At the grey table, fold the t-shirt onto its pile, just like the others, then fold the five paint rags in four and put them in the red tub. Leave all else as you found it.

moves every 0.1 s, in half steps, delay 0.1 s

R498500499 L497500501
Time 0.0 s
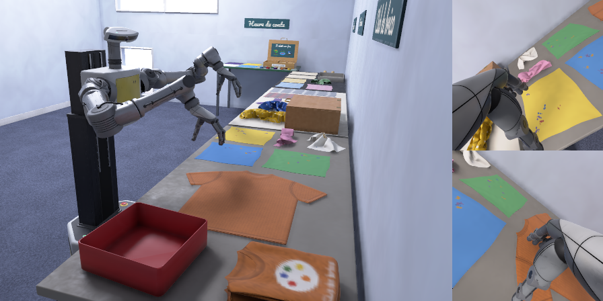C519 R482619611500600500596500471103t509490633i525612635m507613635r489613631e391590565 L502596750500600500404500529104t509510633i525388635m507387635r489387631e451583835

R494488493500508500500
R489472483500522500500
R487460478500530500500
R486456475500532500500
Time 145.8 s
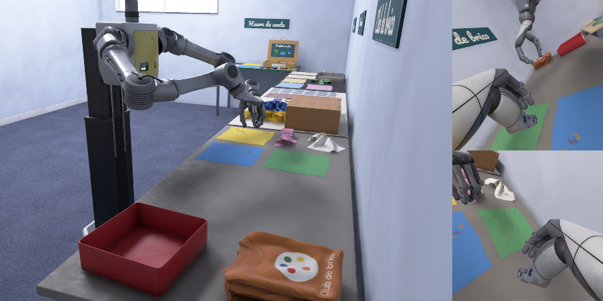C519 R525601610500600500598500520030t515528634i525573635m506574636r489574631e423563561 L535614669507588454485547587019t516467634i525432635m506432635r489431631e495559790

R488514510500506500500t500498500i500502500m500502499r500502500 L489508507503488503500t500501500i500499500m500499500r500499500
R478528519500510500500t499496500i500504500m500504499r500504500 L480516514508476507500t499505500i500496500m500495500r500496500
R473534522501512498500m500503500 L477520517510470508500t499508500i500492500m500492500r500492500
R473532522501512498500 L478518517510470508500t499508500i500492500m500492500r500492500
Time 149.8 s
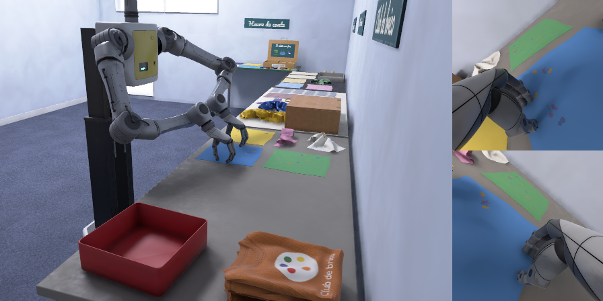C519 R499647632502600499596498473033t514525634i525574635m506574635r489575631e405601582 L514647688502600499404502527032t515473634i525426635m506425635r489425631e498565777

Rt501505500i500495500m500495500r500495500 Lt501496500i500505500m500505500r500505500
Rt501505500i500495500m500495500r500495500 Lt501496500i500505500m500505500r500505500
Ri500495500m500495500r500495500 Lt501496500i500505500m500505500r500505500
Rt501504500i500495500m500495500r500495500 Lt501496500i500505500m500505500r500505500
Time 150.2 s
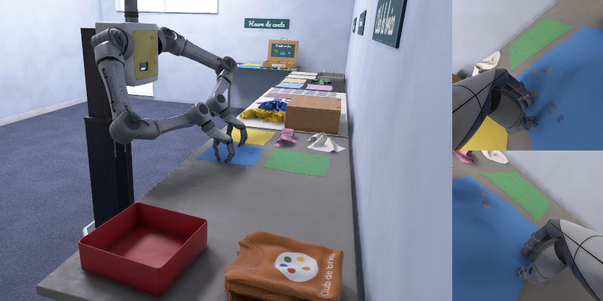C519 R499647632502600499596498473019t515532634i525567635m506567636r489568631e405601582 L514647688502600499404502527020t515468634i525433636m506432635r489432631e498564777

Rt501505500i500495500m500495500r500495500 Lt501496500i500505500m500505500r500505500
Rt501505500i500495500m500495500r500495500 Lt501496500i500505500m500505500r500505500
Rt501505500i500495500m500495500r500494500 Lt501496500i500506500m500505500r500505500
Rt501505500i500495500m500494500r500494500 Lt501496500i500506500m500505500r500505500
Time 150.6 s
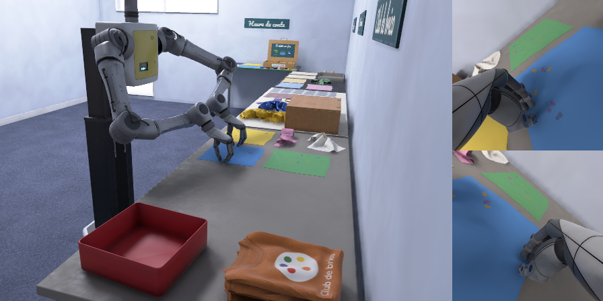C519 R499647632502600499596497473008t516537634i525561636m506561636r489561632e405601582 L514647688502600499404502527009t516464634i525439636m506439635r489439631e498564777

Rt501505500i500494500m500494500r500494500 Lt501495500i500506500m500505500r500505500
Rt501505500i500494500m500494500r500494500 Lt501495500i500506499m500505500r500505500
Rt501505500i500494499m500494499r500494500 Lt501495500i500507499m500505500r500505500
Rt501506500i500495499m500494499 L497504501t501494500m500505500r500505500
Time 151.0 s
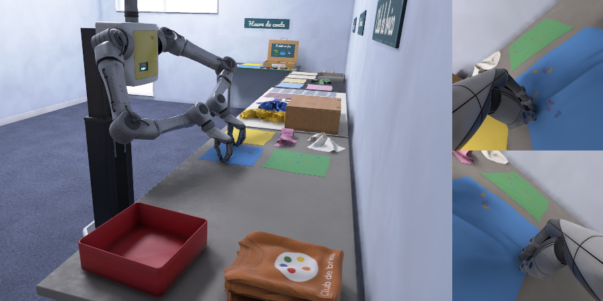C519 R499647632503600499596497473000t517540635i525555636m506556637r489554632e405601582 L514647688503600499404503527000t517461635i525444636m506444636r489444632e498564777

Rt501507500m500498499 Lt501493500m500504500
Rt501509499 Lt501495499i499502499m500501499
Rt501511497i498496499m500495498 Lt502484495i498507498m500506497
Rt503523491i496489496m499491497 Lt503473489i496513495m499510495
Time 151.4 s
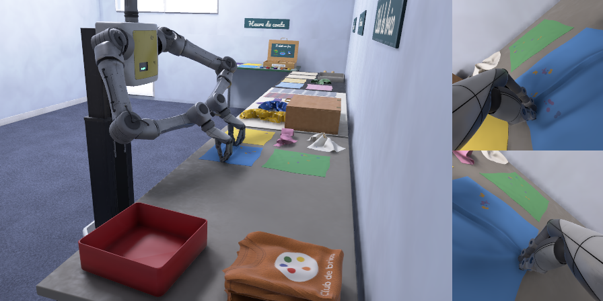C519 R499647632503600499596497473000t517543636i526553635m507554636r489551632e405601582 L514647688503600499404503527000t517457635i525448635m507445636r489448632e498564777

Rt504533484i494483492m499488494 Lt504465483i495517492m499513494
R498506499t505535482i494480490m499488493 Lt504466483
Rt504532483m499493495 Lt504466483
Rt504531484i492481491 Lt504467483
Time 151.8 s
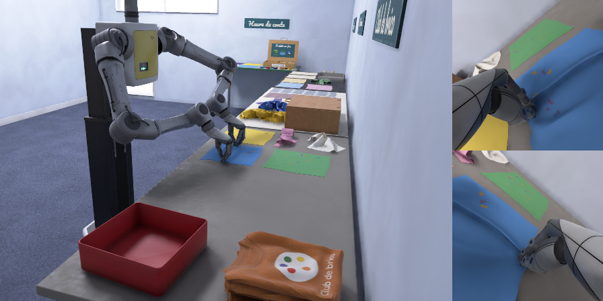C519 R499647632502600499596497473000t518549634i527554636m506547633r489551632e405601582 L514647688503600499404503527000t517456635i525449635m508446636r489448632e498564777

Rt503529485m500496498 Lt504467483m497513493
Rt503529485 Lt504467483
Rt503529485 Lt504466483
R497498501t503528485m501499499 L497500501t504466483
R497490501t503528485 L497492501t504466483
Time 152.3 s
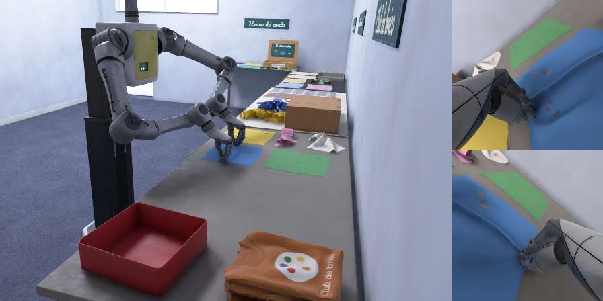C519 R499647632502600499596497473000t519550633i528554636m505543631r489550631e405601582 L514647688503600499404503527000t517456635i525449635m508446636r489448632e498564777

R500482500t503528485 L498484499t504466483
R500480500t503528485 L498480499t504466483
R497480501t503528485e512488492 L497480501t504466483
R497482501t499495501i497501499m501511504r500504500 L499482502t504466483
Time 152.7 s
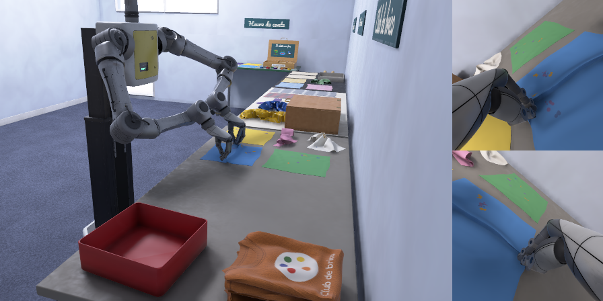C519 R499644632502600499596497473000t519551633i528554636m506543631r489551632e406600581 L514644688503600499404503528000t517456635i525449635m508446636r489448632e499562778

R500482500 L500482500t504466483
R500482500i497499499 L498480499t504466483
R498480499t501516493i496486494m500503501 L498480499t504466483
R498480499t501516494i496486495 L498482499t504466483e508482497
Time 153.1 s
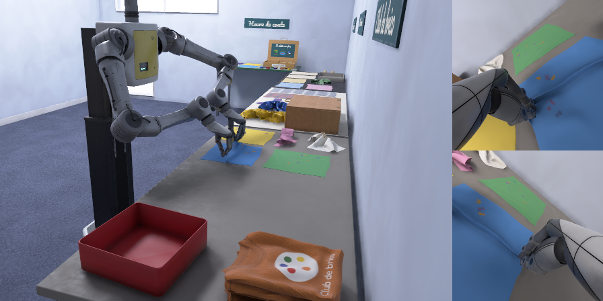C519 R499640632503600499596497473000t518549633i526558636m506547631r489555632e407599580 L514640688503600499404503527000t517456635i525449635m508446636r489448632e499561778

R497486501t501507497i497491497m500505502 L497486501t504466483e507482498
Rt499497501i498496499m500507504 Lt504466483
R498500499t499496500i499496499 Lt504466483
Lt504466483
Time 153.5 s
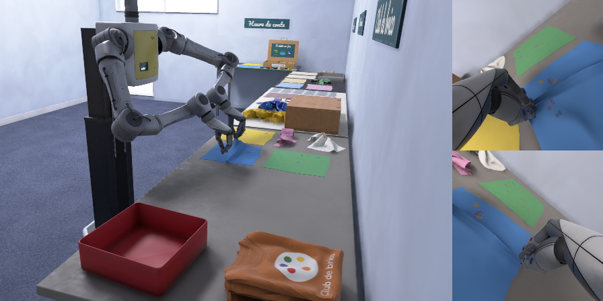C519 R499637632503600499596497473000t519551633i526559637m506548632r489555632e408598580 L514637688503600499404503527000t517456635i525449635m508446636r489448632e500558779

Rt500499500 Lt504466483
Ri499496499 Lt504466483
Lt504466483
Rt500499500m500505503 Lt504466483
Lt504467483
Lt504467483
R497500501i500497499 L498500499t504466483
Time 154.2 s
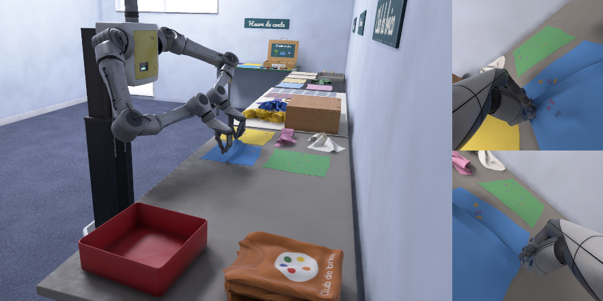C519 R499637632502600499596497473000t518548633i526558637m506550633r489555632e408598580 L514637688502600499404503527000t517456635i525449635m508446636r489448632e500558779

R497488501t500500499 L498488499t504467484
R499474502 L498474499t504467483
R500466500m499505502 L497466501t504467483
R498466499 L499466502t504467484
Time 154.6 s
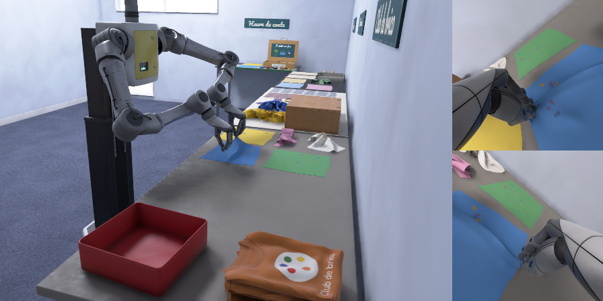C519 R499632632503600499596497473000t518548632i527557636m505551634r489555632e409597579 L514632688503600499404503527000t517456635i525448635m508446636r489448632e501556779

R497466501 L497466501t504467484e508472501
R497466501t500501500m500501501 L498466499t504467484e510470497
R500466500m501500500e521482491 L498466499t504467484
R500468500 L499468502t504467484
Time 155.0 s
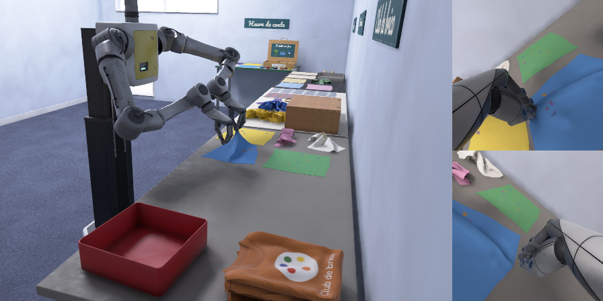C519 R499625632503600499596497473000t518547633i526557636m505555635r489555632e411595578 L514625688503600499404503527000t517456635i525448635m508446636r489448632e502550780

R497466501i499498499 L498466499t504467484
R497466501 L498466499t504467483
R497466501m500499500 L497466501t504467483
R497466501 L499466502t504467484
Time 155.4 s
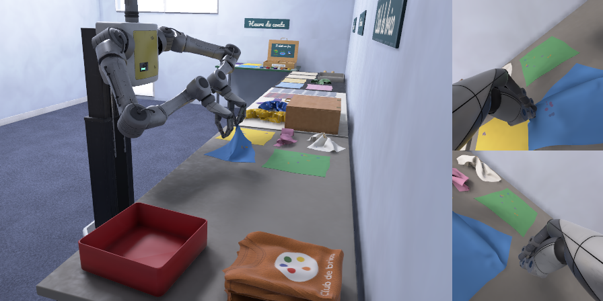C519 R498617632503600499596497473000t518547633i526557636m506554635r489555632e414592577 L514617688503600499404503527000t517456635i525448635m508446636r489448632e503546781

R500466500 L497468501t504467484e506468500
R500468500m501499499 L498468499t504467484
R498468499 L498466499t504467484
R497468501 L498468499t504467483
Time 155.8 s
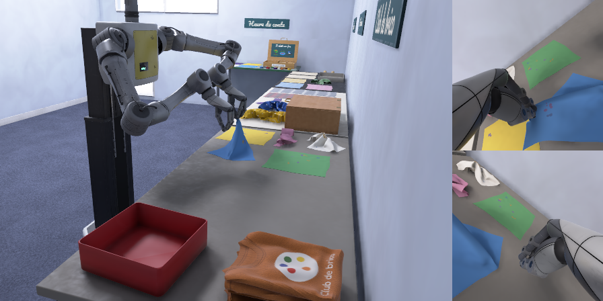C519 R499611632503600499596497473000t518546633i526557636m506554635r489555632e417591576 L514611688503600499404503527000t517456635i525448635m508446636r489448632e504542781

R497478501m500499500 L497478501t504467483
Lt504467484
Lt504467484
L498502499t504467484
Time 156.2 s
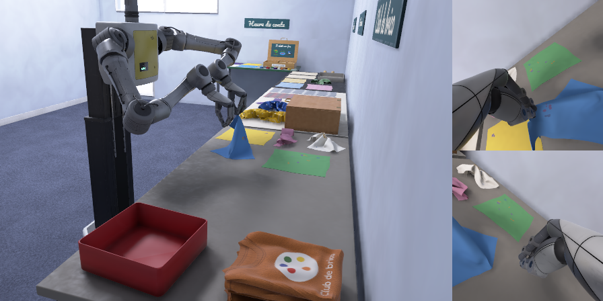C519 R499607632503600499596497473000t518546633i526557636m507554635r489555632e419589576 L514607688503600499404503527000t517456635i525448635m508446636r489448632e504539781

Lt504467484
Lt504467483
Lt504467483
Lt504467484
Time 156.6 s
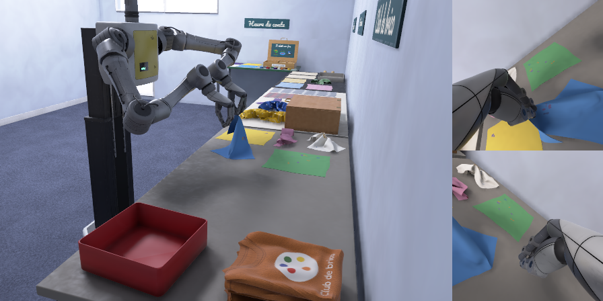C519 R499607632502600499596497473000t518546633i526557636m507554635r489555632e419589576 L514607688503600499404503527000t517456635i525448635m508446636r489448632e504539781

Lt504467484
Lt504467484
Lt504467483
Lt504467483
